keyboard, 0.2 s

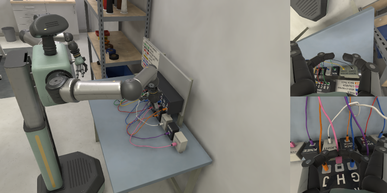R 125 842 1044, 14 98 16, -39 -9 92, 0, tips 0 -10 129, 23 98 133, 0 7 131, -23 96 135. L -444 866 1487, 36 92 -14, 15 9 98, 18, tips 0 19 129, 23 -101 131, 0 -17 130, -23 -96 135. Base. Camera 1020, 4 59 81, 100 -8 0

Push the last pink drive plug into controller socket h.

R> d2 w1
